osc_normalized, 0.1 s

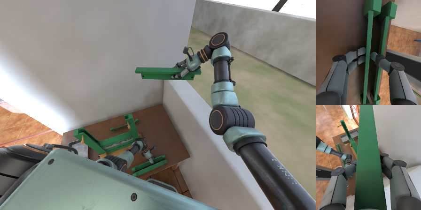R 620 87 648, -15 73 -66, 98 21 1, 14, tips 0 -15 145, 12 16 146, -12 16 146. L 310 128 15, -21 -41 -89, -69 -58 43, 10, tips 0 13 146, 12 -13 147, -12 -13 147. Base. Head 17 50. Camera 129 23 979, 61 19 -77, 29 -96 0

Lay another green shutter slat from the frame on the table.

[0.000, 0.000, 0.000, 0.000, 0.000, 0.000, 1.00, 0.000, 0.000, 0.000, 0.000, 0.000, 0.000, 0.000, 0.000, 0.000, 0.022, 0.024, 0.057, 0.000, 0.000, 0.000, 0.62, 0.000, 0.000, 0.000, 0.000, 0.000, 0.000, 0.000, 0.000, 0.000, 0.000, 0.000, 0.000, 0.000, 0.000]
